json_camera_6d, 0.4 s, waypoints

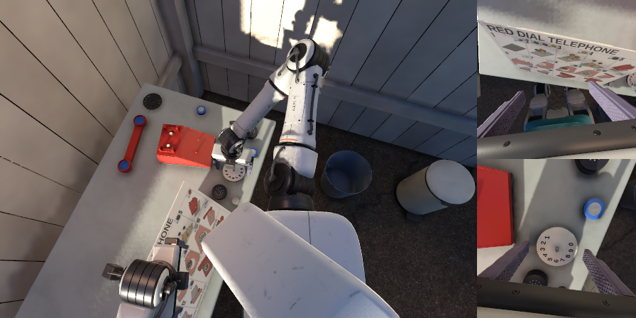R -19 37 1080, 1 36 93, 98 18 -8, 108. L -143 287 685, 1 36 93, 3 -93 36, 128. Base. Camera 1058, -1 -36 -93
{"right": {"position": [-0.019, 0.037, 1.080], "rotation": [0.192, -0.917, 0.350, 0.981, 0.176, -0.077], "gripper": 0.108}, "left": {"position": [-0.143, 0.287, 0.685], "rotation": [-0.999, -0.027, 0.023, 0.034, -0.933, 0.358], "gripper": 0.128}, "base": [0.000, 0.000, 0.000]}

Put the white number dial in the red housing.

{"right": {"position": [-0.018, 0.044, 1.100], "rotation": [0.192, -0.917, 0.349, 0.981, 0.177, -0.077], "gripper": 0.109}, "left": {"position": [-0.143, 0.287, 0.684], "rotation": [-0.999, -0.026, 0.023, 0.033, -0.933, 0.358], "gripper": 0.128}, "base": [0.000, 0.000, 0.000]}
